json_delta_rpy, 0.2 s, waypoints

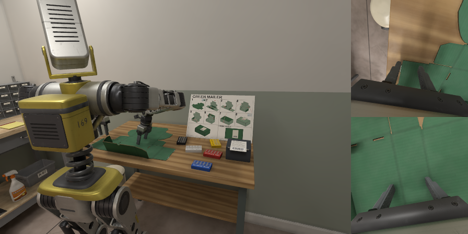R 498 -20 17, 5 31 -95, 99 -16 0, 80. L 517 266 42, -1 -6 -100, -18 -98 6, 45. Base. Camera -550 -502 519, 93 22 -30, 22 -98 -5

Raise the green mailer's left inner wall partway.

{"right": {"position": {"x": -2.5, "y": -0.6, "z": -11.9}, "rotation": {"roll": -0.7, "pitch": 0.5, "yaw": 0.3}}, "left": {"position": {"x": 0.2, "y": 5.9, "z": -26.0}, "rotation": {"roll": 0.5, "pitch": 0.3, "yaw": 0.0}}}
